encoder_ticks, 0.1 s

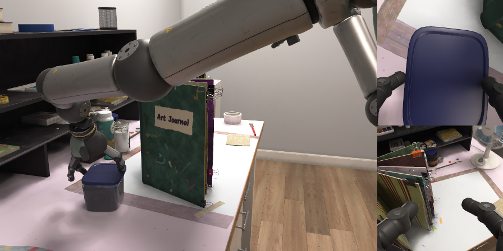R joints 28 -13 2 120 -78 -80 148, 637 -41 1193, 83 33 -44, 38 -93 1, 50, tips 0 -35 145, 23 102 129, 0 33 146, -23 102 129. L joints 50 40 -29 37 -68 -16 120, 683 438 860, 37 -31 -88, -52 -85 8, 88, tips 0 58 145, 23 -78 145, 0 -47 147, -23 -78 145. Torso joints 818. Camera -225 664 1246, 84 -47 -28, -49 -87 0
2370,1897,2075,3412,1160,1135,3729,50,0,-35,145,23,102,129,0,33,146,-23,102,129,2612,2502,1723,2473,1278,1867,3415,88,0,58,145,23,-78,145,0,-47,147,-23,-78,145,818

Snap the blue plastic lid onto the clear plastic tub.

2370,1897,2075,3412,1160,1135,3729,50,0,-35,145,23,102,130,0,33,146,-23,102,130,2617,2498,1720,2458,1282,1871,3405,73,0,43,146,23,-78,145,0,-28,145,-23,-78,145,818
